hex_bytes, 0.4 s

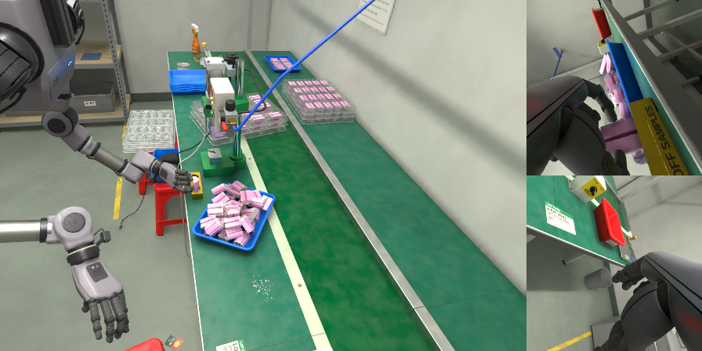R -302 740 390, -11 90 -43, 87 -12 -48, 96, tips 15 -12 123, 26 105 124, 5 106 125, -16 106 122, -40 102 103. L -205 852 1014, 94 27 23, -27 15 95, 22, tips 15 -20 109, 23 -71 110, 5 -45 63, -12 -42 56, -28 -39 51. Base. Camera 912, 5 61 79, 100 -8 0

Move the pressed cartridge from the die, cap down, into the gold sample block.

80080080080080080000080080080080080080080080080080080080080080080080F7FE800800800800C8B7ED8BB82F80D74D84480080180A7FD8007F97FC80A7FE800800800
